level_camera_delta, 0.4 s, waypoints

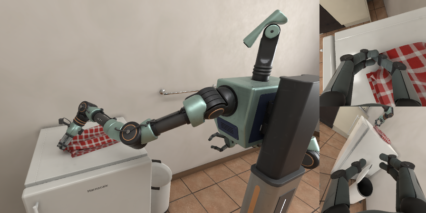R 349 574 920, -98 12 -13, -17 -70 69, 30, tips 0 -24 145, 12 23 147, -12 23 146. L -474 515 737, -55 79 -27, -22 18 96, 0, tips 0 5 142, 12 4 135, -12 -1 136. Camera 1419, 1 35 94, 100 -4 0

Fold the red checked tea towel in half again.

R500500500500501499501t500500500i500501499m500500500 L500511498500497500501t500477483i500504499m500509497
